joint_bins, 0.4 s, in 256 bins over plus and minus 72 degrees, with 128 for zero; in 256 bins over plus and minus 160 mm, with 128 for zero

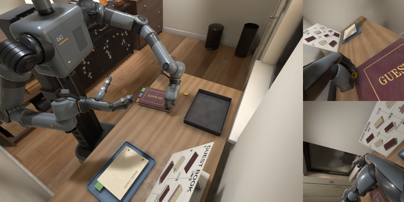R joints -33 22 8 134 -89 34 -128, 430 -169 364, 41 89 21, 87 -31 -38, 96, tips 17 -13 122, 29 106 123, 6 107 125, -18 107 121. L joints 57 41 -73 76 104 -50 -60, 577 79 47, 0 2 -100, 2 100 2, 14, tips 15 -33 122, 25 -64 124, 6 -62 123, -13 -40 61. Torso joints 743. Camera 712 -590 812, -23 64 -73, 95 29 -5

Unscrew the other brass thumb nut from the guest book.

128 128 128 128 127 128 129 255 128 128 128 128 128 128 128 128 128 128 128 128 123 140 116 154 66 156 229 0 128 128 128 128 128 128 128 128 128 128 127 126 128
